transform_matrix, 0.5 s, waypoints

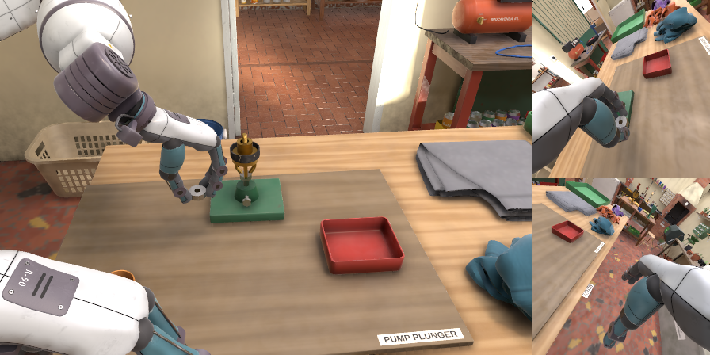R 684 -201 216, 0 0 -100, 100 0 0, 119, tips 21 -14 152, 30 130 154, 6 130 155. L 708 198 128, 0 1 -100, -84 -55 0, 22, tips 22 -37 152, 34 -79 154, 9 -80 153. Camera 812 -402 581, 3 81 -58, 100 -3 0
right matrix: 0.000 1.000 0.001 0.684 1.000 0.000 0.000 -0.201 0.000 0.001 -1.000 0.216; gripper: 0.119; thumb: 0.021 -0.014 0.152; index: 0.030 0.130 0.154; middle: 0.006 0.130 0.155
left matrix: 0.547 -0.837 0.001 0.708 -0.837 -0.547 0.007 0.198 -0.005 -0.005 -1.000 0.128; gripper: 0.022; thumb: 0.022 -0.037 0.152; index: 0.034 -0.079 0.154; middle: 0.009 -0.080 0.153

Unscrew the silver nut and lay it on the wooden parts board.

right matrix: 0.000 1.000 0.001 0.684 1.000 0.000 0.001 -0.201 0.001 0.001 -1.000 0.217
left matrix: 0.546 -0.838 -0.003 0.692 -0.838 -0.546 0.004 0.181 -0.006 0.000 -1.000 0.040; gripper: 0.008; thumb: 0.024 -0.050 0.149; index: 0.033 -0.073 0.152; middle: 0.009 -0.075 0.152
